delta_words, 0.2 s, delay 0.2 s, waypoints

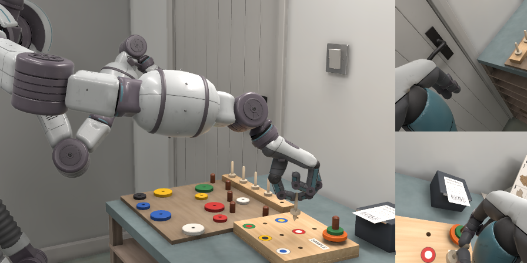R 234 450 1227, 5 100 -1, 100 -5 -7, 0, tips 25 46 133, 28 69 135, 9 56 78. L -110 364 1925, 0 100 0, -100 0 -2, 119, tips 21 13 152, 30 -130 154, 6 -130 154. Base. Camera 571, 0 22 97, 100 0 0

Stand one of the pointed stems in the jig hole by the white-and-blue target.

R down 9 near 43 cw 4 tipright 1t501504498i501495498m500500500 L right 0 B500500500
